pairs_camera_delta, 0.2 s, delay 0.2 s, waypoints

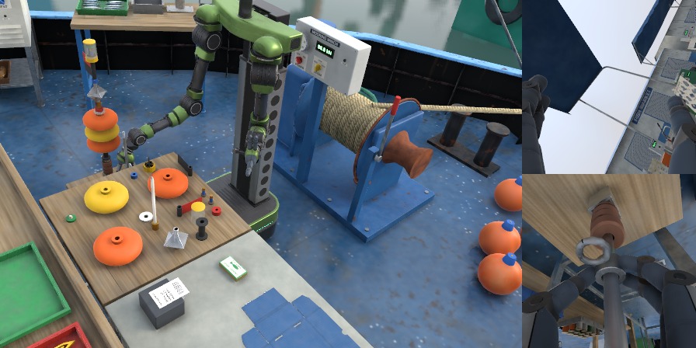R -710 22 2408, 2 94 34, 96 -11 25, 23, tips 0 -20 145, 12 18 145, -12 20 146. L -42 -75 1809, -2 5 -100, -14 99 5, 126, tips 0 75 145, 12 -74 147, -12 -74 147. Base. Camera 2178, 10 -77 -63

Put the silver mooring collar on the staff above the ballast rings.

R: position x=-4 y=+37 z=+30 rotation rx=-0.1 ry=+0.0 rz=+0.3 grip=-14 thumb thumb_x=+0 thumb_y=+26 thumb_z=-12 index index_x=+0 index_y=-23 index_z=-10 middle middle_x=+0 middle_y=-25 middle_z=-11 | L: position x=+0 y=+0 z=+0 rotation rx=+0.5 ry=+0.3 rz=+0.2 | base forward=+0 left=+0 turn_left=+0.0
